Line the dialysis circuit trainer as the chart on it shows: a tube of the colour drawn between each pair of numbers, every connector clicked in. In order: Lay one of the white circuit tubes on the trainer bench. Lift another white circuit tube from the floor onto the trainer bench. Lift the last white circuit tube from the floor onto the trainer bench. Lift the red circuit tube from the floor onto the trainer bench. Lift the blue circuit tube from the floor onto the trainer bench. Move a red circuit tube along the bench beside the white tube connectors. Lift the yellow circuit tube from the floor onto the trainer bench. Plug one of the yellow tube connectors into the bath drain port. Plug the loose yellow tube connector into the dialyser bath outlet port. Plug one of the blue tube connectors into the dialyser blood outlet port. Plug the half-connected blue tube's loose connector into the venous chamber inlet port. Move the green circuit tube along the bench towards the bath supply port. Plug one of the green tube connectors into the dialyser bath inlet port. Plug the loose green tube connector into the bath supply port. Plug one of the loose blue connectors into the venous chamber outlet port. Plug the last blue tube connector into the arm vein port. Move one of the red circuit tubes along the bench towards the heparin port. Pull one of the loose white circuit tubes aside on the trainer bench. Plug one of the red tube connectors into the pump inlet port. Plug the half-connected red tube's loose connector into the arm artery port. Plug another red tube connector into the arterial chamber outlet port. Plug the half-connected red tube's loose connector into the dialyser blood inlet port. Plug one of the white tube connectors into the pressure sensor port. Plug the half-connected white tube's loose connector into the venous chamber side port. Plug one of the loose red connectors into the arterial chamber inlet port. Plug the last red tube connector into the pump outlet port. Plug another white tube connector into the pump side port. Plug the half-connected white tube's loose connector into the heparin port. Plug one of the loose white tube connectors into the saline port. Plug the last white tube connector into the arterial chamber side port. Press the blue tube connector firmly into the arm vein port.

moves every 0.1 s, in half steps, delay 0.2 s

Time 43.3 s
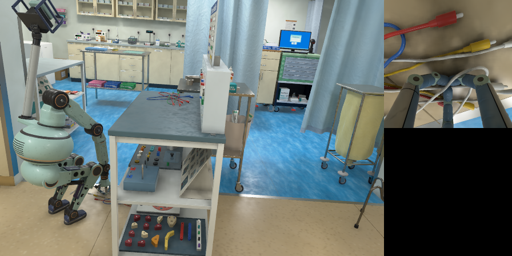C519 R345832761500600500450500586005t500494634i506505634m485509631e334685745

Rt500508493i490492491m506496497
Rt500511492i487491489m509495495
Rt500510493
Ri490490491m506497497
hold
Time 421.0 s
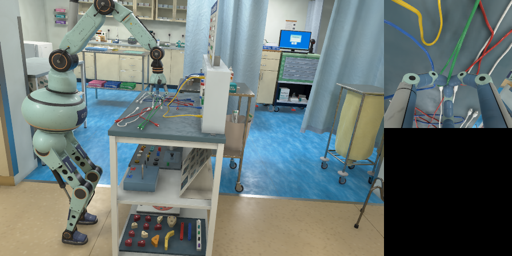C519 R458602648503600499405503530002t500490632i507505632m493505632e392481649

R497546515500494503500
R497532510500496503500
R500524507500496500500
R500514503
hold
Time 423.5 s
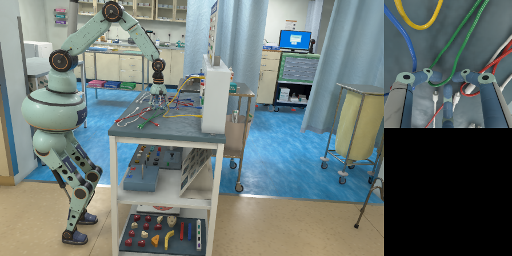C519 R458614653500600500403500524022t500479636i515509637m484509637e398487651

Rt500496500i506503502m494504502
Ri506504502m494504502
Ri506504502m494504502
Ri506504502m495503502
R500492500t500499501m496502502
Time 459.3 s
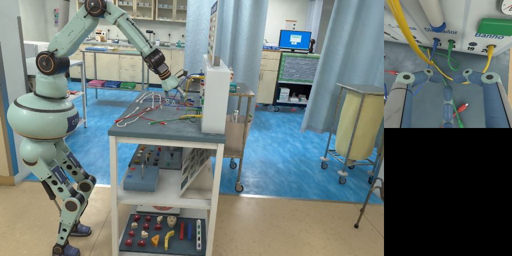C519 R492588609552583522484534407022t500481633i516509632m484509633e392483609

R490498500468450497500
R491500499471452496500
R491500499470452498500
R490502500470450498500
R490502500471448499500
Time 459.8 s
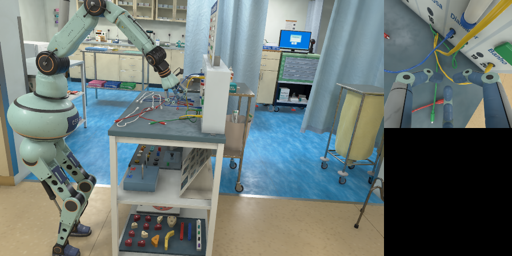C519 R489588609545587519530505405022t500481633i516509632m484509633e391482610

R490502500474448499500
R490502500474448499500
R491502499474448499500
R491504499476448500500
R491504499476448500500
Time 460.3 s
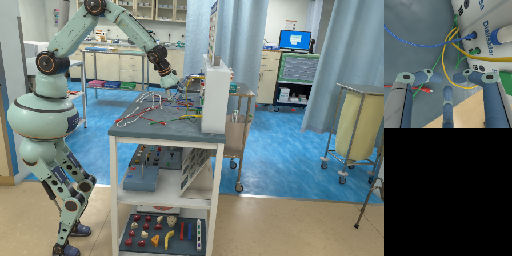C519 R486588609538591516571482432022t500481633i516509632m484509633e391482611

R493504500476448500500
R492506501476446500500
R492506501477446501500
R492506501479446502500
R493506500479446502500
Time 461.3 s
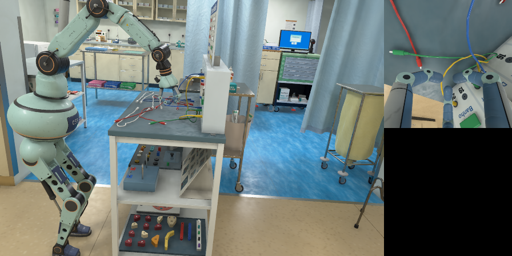C519 R481592609524596510590474535022t500481633i516509632m484509633e394484612

R494510501485444504500
R494510501485444504500
R494510501485444504500
R494510501488444504500
R494512501489442505500
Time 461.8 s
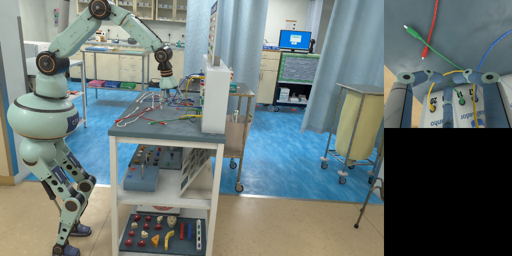C519 R479594609517598507559484579022t500481633i516509632m484509633e396486613

R494512501489442505500
R494512501489444505500
R494514501489442505500
R496514502491442506500
R496514499493442507500
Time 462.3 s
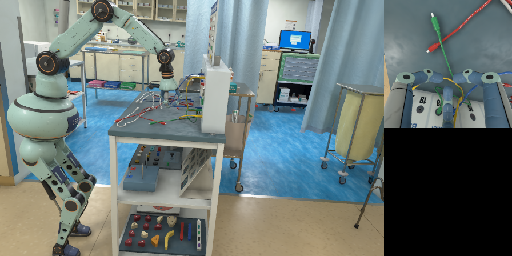C519 R478597609510599504510495599022t500481633i516509632m484509633e399489613

R497516500493446507500
R496518502494446508500
R497516500495452507500
R497516500497462505500
R497522500498476503500
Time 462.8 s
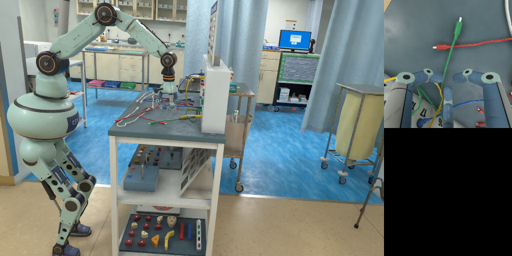C519 R476602609502600501459500591022t500481633i516509632m484509633e402493614

R499524502
R500516500500498500500
hold
hold
hold
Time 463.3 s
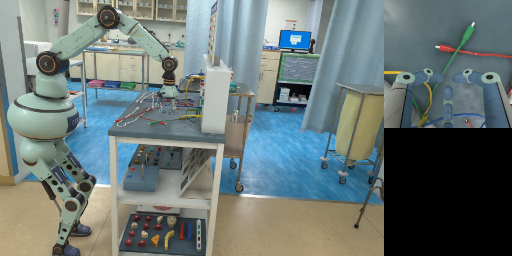C519 R476606609500600500446500584022t500481633i516509632m484509633e404495614

R500486500
R500470500
R499452504
R500448507500498500500
R500490507
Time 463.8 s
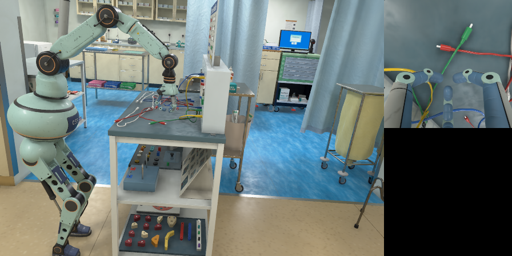C519 R476601609500600500446500584022t500481633i516509632m484509633e402493615

R501538506500498500500
R500552503
R500538500
R500518500
hold
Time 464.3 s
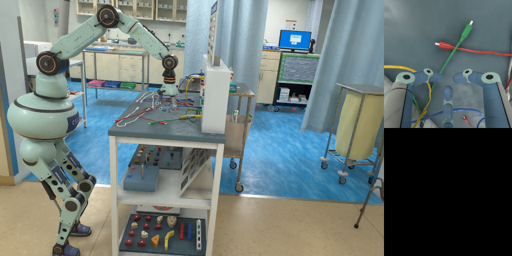C519 R476606610500600500445500583022t500481633i516509632m484509633e404495615

hold
R496506495
R494512488
R493522485
R495530487
R496534492500502500500
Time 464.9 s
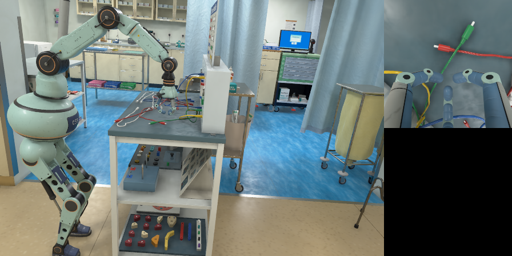C519 R475608609500600500445500583022t500481633i516509632m484509633e404496614

R498530496
R497526498500502500500
R498524499
R501518498
R500512500
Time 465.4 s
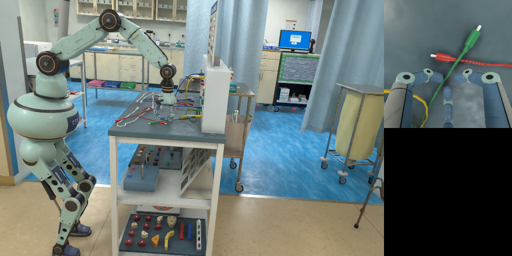C519 R474615607500600500446500584022t500481633i516509632m484509633e406499613

hold
hold
hold
R500506500t500505500i496498500m504498500
R500508500
Ri496498500m504498500
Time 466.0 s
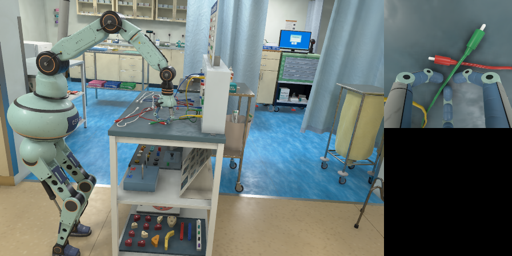C519 R474618607500600500446500584021t500481633i516509632m484509633e407500613

Rt500503501i497498501m504498501
Rt500503501i497498501
Rt500503501i497498501m504498501
Rt500504500i496498500m504498500
Rt500505500i496497500m504497500
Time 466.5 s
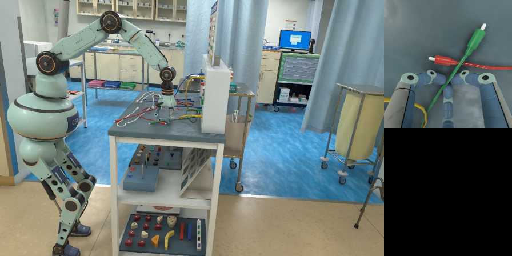C519 R474618607500600500446500584009t500488632i511506632m489507632e407500613

Rt500501500i496497500m505497500
Rt500502498i497498498m503498498
R498502499t500505496i494496495m507496495
R498494499t500508495i491495493m509495493
R500484500
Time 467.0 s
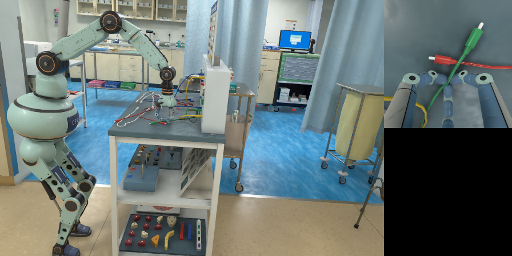C519 R474618607500600500446500584006t500489633i509505633m490506633e407500613

R500480500
R500486500
hold
hold
hold
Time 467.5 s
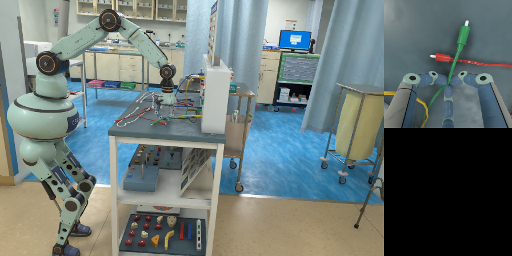C519 R474615607500600500446500584004t500490632i509505632m492506632e406498613

R492496494
R483492486
R472492478500494500500
R460494469500488500500
R453494462500482500500
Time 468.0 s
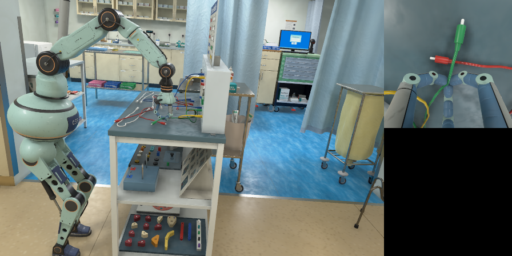C519 R473614606500600500446500584004t500490632i508505632m492506632e405497613

R449496459500478500500
R452500461499480502500
R460502467499484502500
R470506476
R482506484
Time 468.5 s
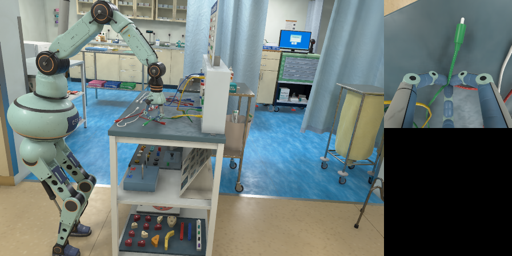C519 R461613596500600500433500574004t500490632i508505632m492506632e399490608

R490504493
R497502498
hold
hold
hold
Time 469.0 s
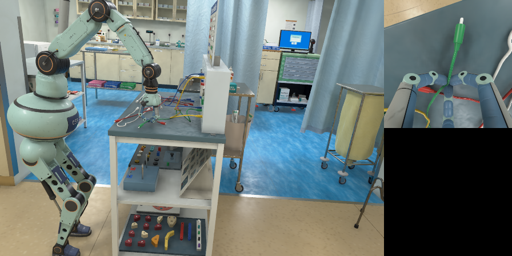C519 R456614592500600500431500572004t500490632i508505632m492506632e397488606

Rt500494503i497498501m503498501
Ri505502504m495502504
hold
Rt500495501i505503503m494502503
Rt500495501i505503503m494503503
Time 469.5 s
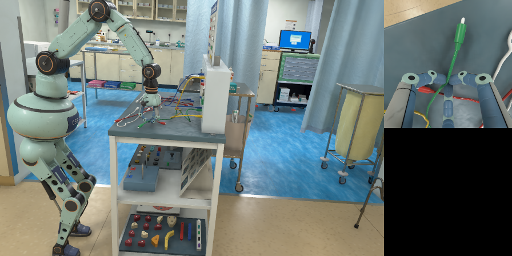C519 R456614592500600500431500572009t500486635i509505634m491506635e397488606

Rt500495501i505503503m494503503
Rt500495501i506503503m494503503
Rt500495501i506503503m494503503
Rt500495501i506503503m494504503
Rt500496500i506504502m494504502
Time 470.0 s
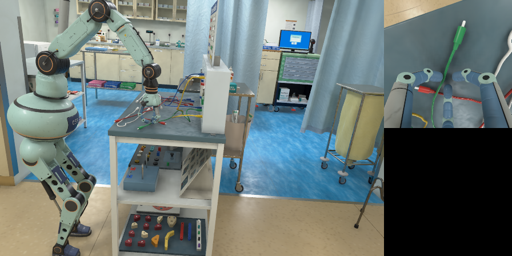C519 R456614592500600500431500572025t500479636i517510639m482510639e397488606

Rt500496500i506504502m494504502
Ri506504502m494504502
Ri506503502m495503502
R500494500t500498503i505503502m496502502
R500480500m497502502
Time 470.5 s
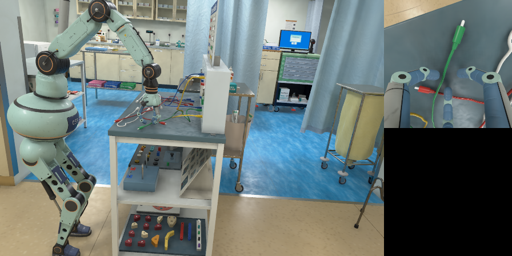C519 R456614592500600500431500572043t500473637i526515642m473516643e397488606

R500462500t500499503i503502501m497502501
R500442500t500498503i502501501m497502501
R500434500t500497503i502501501m497501501
R500446500t500496503
R500464500t500495503i501501501m498501501
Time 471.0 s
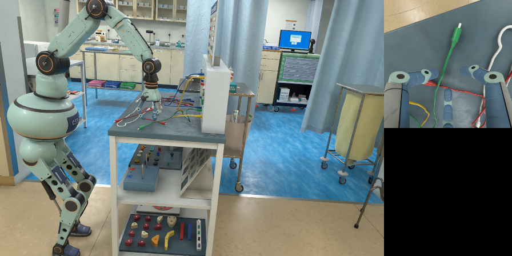C519 R456604592500600500431500572052t500470641i531518644m469518645e392483608

Rt500495502i501501501
R500496500t500496502i502501501m499501501
Rt500496502i502501501m499501501
Rt500497502
R500496497t500500496i496498489m504497489
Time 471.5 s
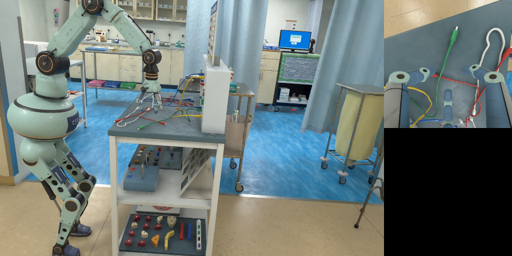C519 R456598592500600500431500572061t500462645i533519646m466520646e390481608

R498482496t500506490i494496487m506496486
R496476492498496503500t500507487i494496488m506496487
R493484485492486511500t500509491i493496495m508496494
R494500481486474520500i491495499m509495499
R494512484483466527500i490494500m511494500
R495518487480460532500t500503500i495497500m504498500
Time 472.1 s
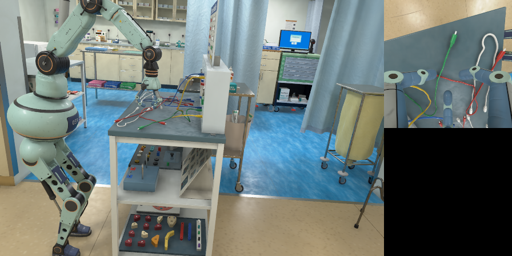C519 R455594590495600496426499567042t500470633i525514633m475514633e390481608

R497522490478460534500t500505499i496498499m504497499
R496524492477460533500t500507500m502499500
R496524492478460531500
R496522495480464528500t500504500
R495524497483468524500t500500499i498499499m502499499
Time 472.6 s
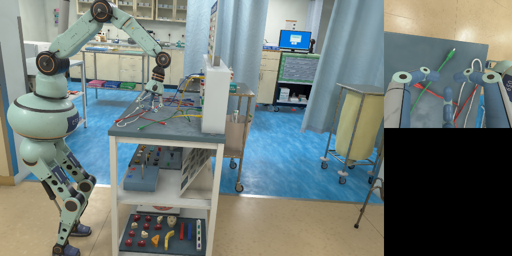C519 R453599585472592471409484537025t500478633i517510633m483510633e401492613

R496524495486476520500t500504497i492495496m508496495
R495526494493488510500t500501499i498499499m502499499
R495524494498496503500t500505498i495497497m506497497
R496514495t500500502i504502503m496502503
R498504499i504502502m496502502
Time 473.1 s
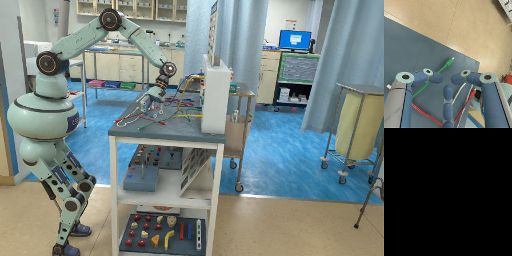C519 R451605583465582454406472520015t500482631i512507630m488507630e406498616

hold
Ri502501501
R500500497
R495502489500498500500
R491506481
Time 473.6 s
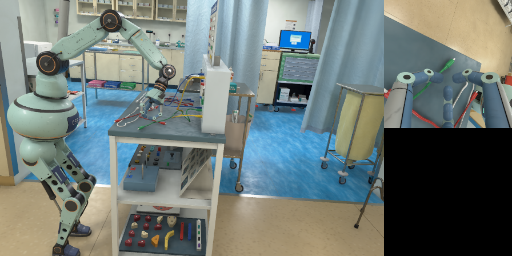C519 R451606583465582454406471520020t500482633i516509632m484509632e406498615

R487512474500496500500
R486520471500494500500
R489528477500492500500
R493530485500494500500
R496528492
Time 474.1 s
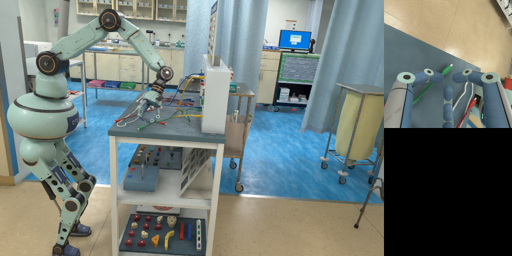C519 R449609578467582453406471517021t500482633i516509633m484509632e406498613

R500524497
R500518500
R500510500
R500504500
hold
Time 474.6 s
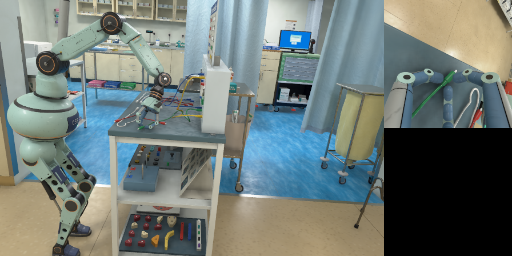C519 R448616576468582452405471515021t500482633i516509633m484509632e408501612

hold
R500504500t500505500i495498500m503497501
R500504503
R500506503t500505500i495497500m504497500
Rt500504500i498498500m504497500
Rt500504500i500499500m504496500
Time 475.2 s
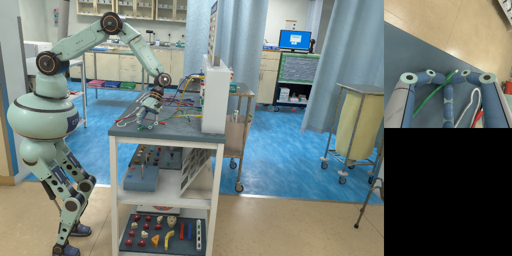C519 R448616576468582453405471514013t500487633i513508633m488508633e408501612

R502506501t500499500m504497500
Rt500499500m504497500
R500504500t500503497i494496496m504497496
R500498500t500504498i493496496m503497496
R501490498m503497496
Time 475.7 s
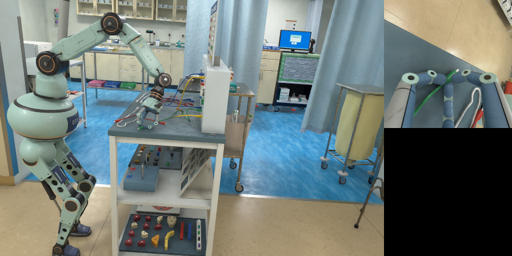C519 R448616576468582452405471515010t500488633i514508633m492506633e408502612

R503478500t500504498m504497496
R503470502t500504498m505496496
R508464503t500505497i497498498m506495495
R512462504t500506497i496498498m507495495
R512466504t500506496i495497497m508494494
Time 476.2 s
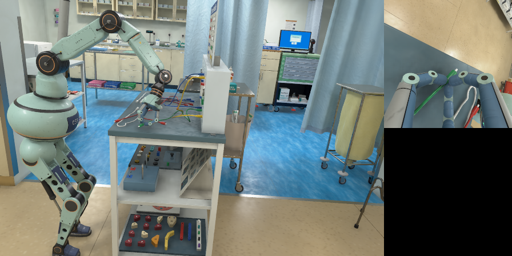C519 R449611577468582452405471514006t500489632i509505630m491506633e407499613

R512476504
R508488503t500507496i495497498m509493493
hold
hold
hold
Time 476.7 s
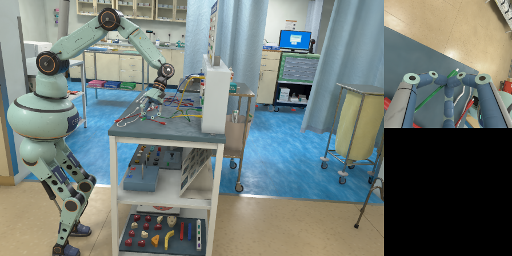C519 R451605577468582452405471515002t500490633i505503629m492507633e405497613

R500486500
R500472500
R501460498500508497500
R501456498500518493500
R504456501501532488500
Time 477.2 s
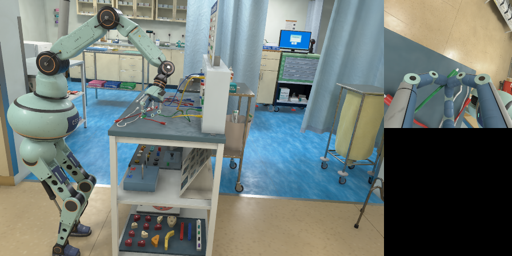C519 R452599577468582453405472517002t500490633i505503629m492507633e403494613

R508458506500544486500
R512470511499550487500
R517476514498552489500
R520486517499552492500t500508495i496498498m510492492
R522492518497554490500
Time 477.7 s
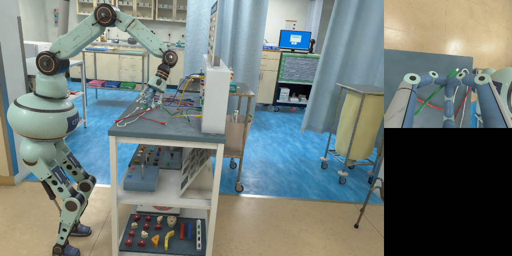C519 R454590580462586466416483552002t500490633i505503629m492507633e402494611

R520500517496554492500i496497497
R521502515496552492500t500509494i494496496m512490490
R520504514495554494500t500508494i495497497m511491491
R518502513493554495500
R519504511493552495500t500509494i494496496m512490490
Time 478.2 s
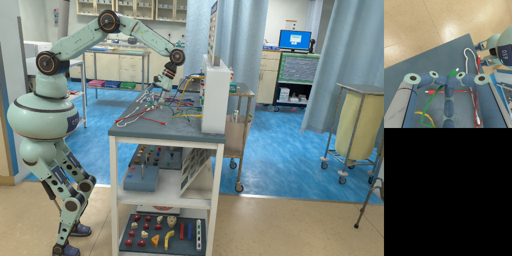C519 R459589585456588482447491584002t500491633i505503629m492507634e406499609

R519506511493552495500i495497497m511491491
R517504510492552497500
R517504510491554499500
R517504507493554500500
R517506507492554497500
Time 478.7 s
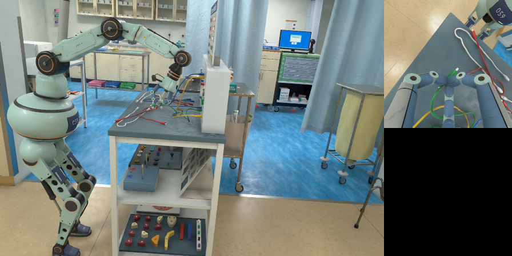C519 R464590588454589499498500600002t500491633i505503630m492507634e411508605

R517506507492554497500
R517504507491552499500
R518504506493552500500
R518504506494554498500
R517504504494554498500
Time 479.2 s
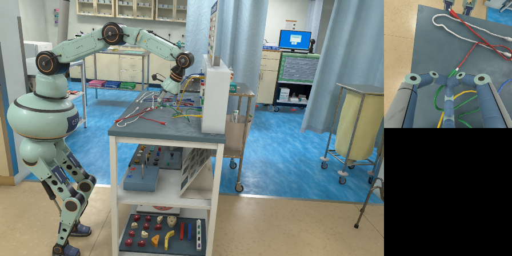C519 R469591591459590514547508588002t500491633i505503630m492507634e413513601

R515504506494554498500
R515504506496554499500
R518502506497554498500
R517502504497554498500
R517504504498556499500
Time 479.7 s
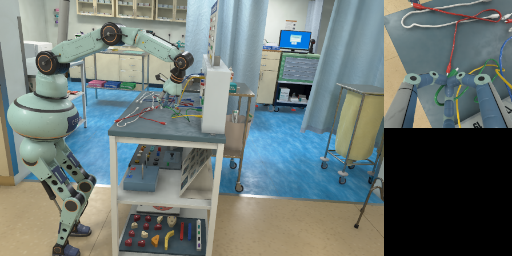C519 R474593593470592527583511554002t500491633i505503630m492507634e412512598

R518502503501554498500i494496496m512490490
R518502503502554497500i495497497m511491491
R517504504504552498500i494496496m512490490
R517502504505552496500i495497496m511491490
R519504504507554497500t500509494
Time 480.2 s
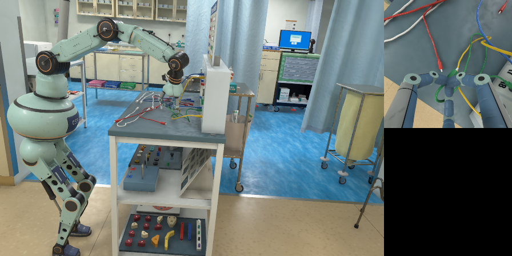C519 R479593594486592537599510511001t500491634i505503630m492507634e409508596

R519502501510554497500t500510493i494496495m512490489
R519504501512552496500i493496494m513490488
R518502503515552496500t500511492i492495494m514489487
R520502502518550496500
R520504502521550495500
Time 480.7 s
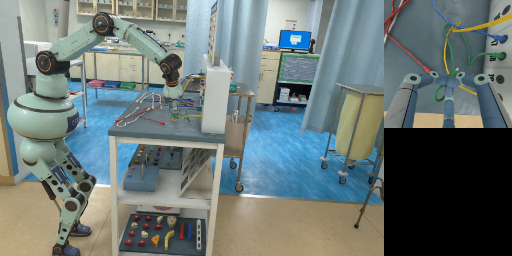C519 R485594596511588547590510459001t500491634i505503630m492507634e405501594

R523504502523548495500
R523504502525546496500
R523504502530544496500
R526504501532544496500
R529504501535542495500
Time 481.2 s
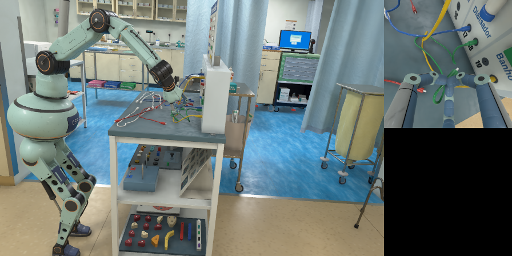C519 R491595597534577554568519429001t500491634i505503630m492507634e403500593

R532504500538538495500
R532506500538532495500
R532506500532526496500
R536502501524518497500
R538500502517510497500
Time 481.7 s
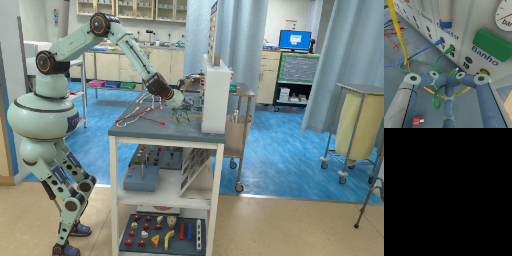C519 R501596597558555560540546420001t500491634i505503630m492507634e405505589

R533502502508506499500t500510493i493496495m512490489
R526502499t500509494i495497496m511491490
R513500499i495497497m511491491
hold
Rt500510493i494496495m512490489
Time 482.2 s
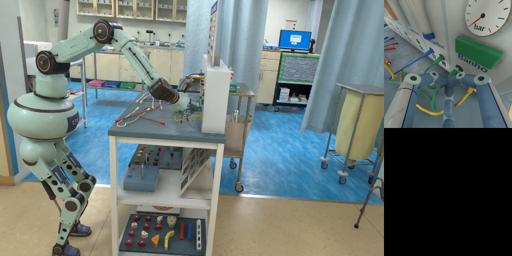C519 R509596597561550561536552422001t500491634i505503630m492507634e408511588

Rt500509494i495497496m511491490
hold
hold
R502504501
R502506501
R502510504
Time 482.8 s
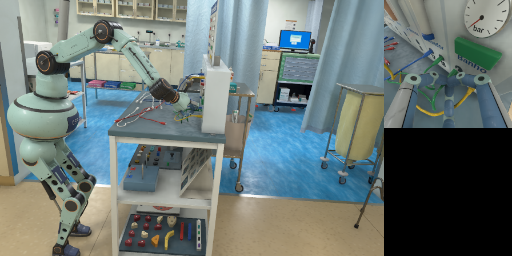C519 R509596597561550561536551422001t500491634i505503630m492507635e408511588

R502514504500502500500
R502516504
R502514504502504501500
R508512503
R510508503
